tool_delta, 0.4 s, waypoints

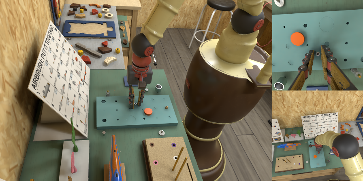R 64 671 646, 0 100 -1, -99 0 -12, 19. Base. Camera 713, 7 68 73, 100 -10 0

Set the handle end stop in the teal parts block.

R487501497500522500500
